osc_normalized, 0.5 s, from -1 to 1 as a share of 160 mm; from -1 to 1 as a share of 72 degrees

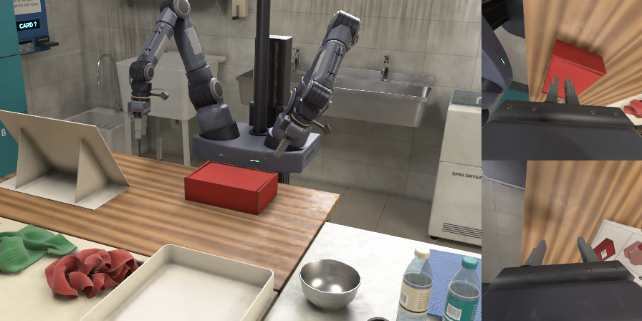R 363 -316 140, 15 1 -99, 93 33 14, 63. L 406 231 170, 2 -49 -87, 97 22 -10, 12. Base. Camera 1903 727 751, -86 -36 -36, -39 92 2

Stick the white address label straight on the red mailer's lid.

[-0.145, -0.789, 0.047, 0.015, -0.048, -0.208, 0.02, 0.038, -0.025, 0.077, -0.167, -0.031, -0.155, 0.71, 0.000, 0.000, 0.000]
